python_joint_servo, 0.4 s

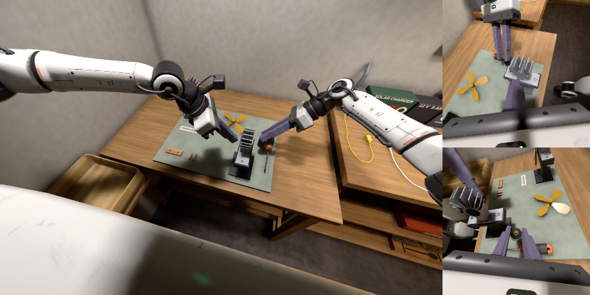R joints 71 22 -75 53 -67 75 -52, 563 -38 105, -14 66 -74, 94 -15 -31, 30. L joints 95 49 -104 115 -91 45 -1, 470 68 165, 24 -52 -82, -91 -41 0, 0. Torso joints 393. Base. Head 15 53. Camera 142 19 554, 58 16 -80, 26 -97 0
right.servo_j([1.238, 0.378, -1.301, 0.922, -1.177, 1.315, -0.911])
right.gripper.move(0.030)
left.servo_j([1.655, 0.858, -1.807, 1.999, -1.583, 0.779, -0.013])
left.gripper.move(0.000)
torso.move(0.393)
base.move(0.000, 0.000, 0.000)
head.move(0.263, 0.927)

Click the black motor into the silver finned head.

right.servo_j([1.240, 0.422, -1.276, 0.901, -1.097, 1.354, -0.681])
right.gripper.move(0.000)
